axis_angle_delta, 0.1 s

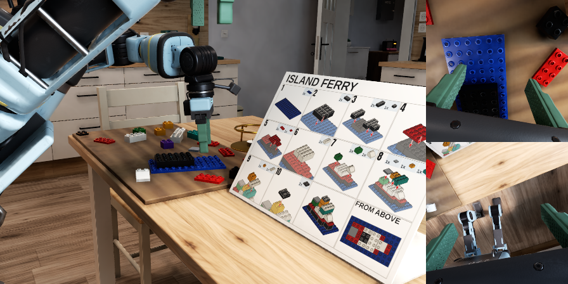R 419 -199 370, 0 0 -100, 0 -100 0, 110. L 531 138 78, 7 -4 -100, -41 -91 1, 79. Base. Camera 191 -823 341, 34 91 -25, 94 -35 0

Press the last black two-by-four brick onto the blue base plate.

right position: 0.0 0.0 0.0
left position: 6.1 -2.9 0.2; rotation: -0.15 -0.28 -0.95 11.1
base: 0.0 0.0 0.0
